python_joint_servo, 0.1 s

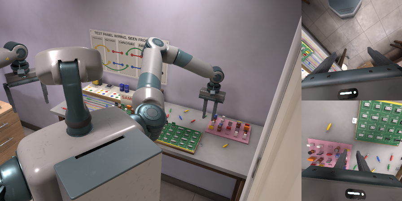R joints 111 34 98 101 76 68 112, 207 -764 97, 0 1 -100, 89 45 0, 38. L joints 104 17 -87 86 -77 97 -110, 623 28 254, 0 0 -100, 0 100 0, 128. Torso joints 647. Base. Camera -440 150 837, 68 -53 -51, -61 -80 2
right.servo_j([1.942, 0.597, 1.713, 1.766, 1.319, 1.183, 1.954])
right.gripper.move(0.038)
left.servo_j([1.814, 0.295, -1.527, 1.503, -1.347, 1.698, -1.914])
left.gripper.move(0.128)
torso.move(0.647)
base.move(0.000, 0.000, 0.000)

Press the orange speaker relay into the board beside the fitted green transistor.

right.servo_j([1.945, 0.748, 1.670, 1.605, 1.299, 1.217, 1.958])
